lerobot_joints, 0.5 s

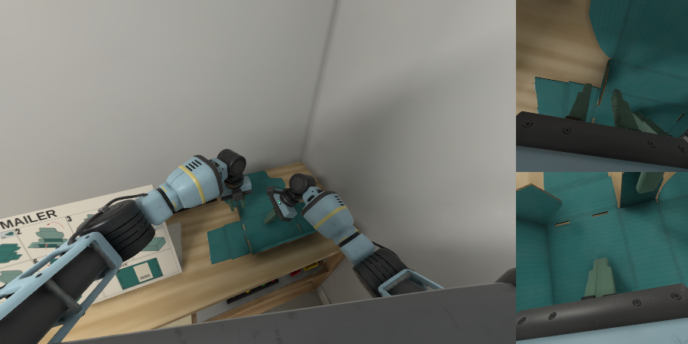R joints 47 13 -28 74 60 -91 -77, 490 -85 18, -12 57 -81, 97 22 1, 0. L joints 80 4 -73 57 65 -90 63, 538 26 65, -7 -1 -100, 23 -97 -1, 32. Torso joints 488. Base. Head -6 43. Camera 134 -10 616, 73 -8 -68, -11 -99 0
{"right_j1.pos": 47.1, "right_j2.pos": 12.5, "right_j3.pos": -27.9, "right_j4.pos": 74.4, "right_j5.pos": 59.6, "right_j6.pos": -91.0, "right_j7.pos": -77.4, "right_grip.pos": 0, "left_j1.pos": 79.7, "left_j2.pos": 3.9, "left_j3.pos": -73.1, "left_j4.pos": 57.0, "left_j5.pos": 64.7, "left_j6.pos": -90.5, "left_j7.pos": 62.9, "left_grip.pos": 29, "t1.pos": 487.7, "forward.pos": 0.0, "left.pos": 0.0, "turn_left.pos": 0.0, "pan.pos": -6.3, "tilt.pos": 43.0}

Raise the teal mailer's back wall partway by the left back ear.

{"right_j1.pos": 46.9, "right_j2.pos": 12.2, "right_j3.pos": -28.4, "right_j4.pos": 73.5, "right_j5.pos": 59.2, "right_j6.pos": -90.7, "right_j7.pos": -77.7, "right_grip.pos": 0, "left_j1.pos": 77.6, "left_j2.pos": 2.1, "left_j3.pos": -73.7, "left_j4.pos": 51.9, "left_j5.pos": 63.0, "left_j6.pos": -86.9, "left_j7.pos": 60.2, "left_grip.pos": 0, "t1.pos": 487.0, "forward.pos": 0.1, "left.pos": 0.1, "turn_left.pos": 0.0, "pan.pos": -6.3, "tilt.pos": 43.0}
